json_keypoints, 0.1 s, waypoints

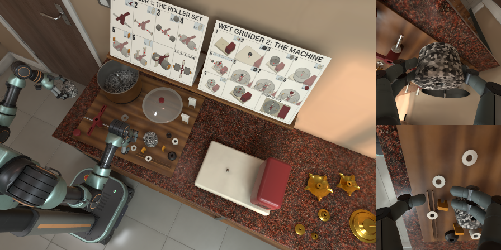R 397 -260 78, 0 0 -100, 100 4 0, 38, tips 0 -28 129, 12 26 130, -12 27 130. L 512 173 171, 27 -43 -86, 79 61 -6, 68, tips 0 45 145, 12 -40 142, -12 -41 142. Base. Camera 165 -695 1300, 35 16 -92, 41 -91 0
{"right": {"points": [396.5, -259.6, 198.0, 367.5, -261.3, 78.0, 425.5, -258.8, 78.0], "thumb": [0.0, -28.4, 129.1], "index": [11.5, 26.1, 130.5], "middle": [-11.5, 27.5, 129.8]}, "left": {"points": [478.7, 224.1, 274.5, 546.1, 199.6, 168.7, 477.1, 145.7, 173.7], "thumb": [0.0, 44.6, 144.9], "index": [11.5, -39.6, 141.6], "middle": [-11.5, -40.8, 142.1]}, "base": [0.0, 0.0, 0.000]}

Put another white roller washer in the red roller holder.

{"right": {"points": [397.0, -259.7, 198.1, 366.1, -260.8, 78.1, 427.6, -258.1, 78.1], "thumb": [0.0, -30.7, 129.6], "index": [11.5, 28.8, 131.3], "middle": [-11.5, 28.6, 130.4]}, "left": {"points": [478.8, 224.3, 276.9, 540.6, 194.8, 171.8, 482.6, 150.4, 175.6], "thumb": [0.0, 10.1, 136.6], "index": [11.5, -16.2, 136.5], "middle": [-11.5, -17.3, 137.0]}, "base": [0.0, 0.1, 0.001]}
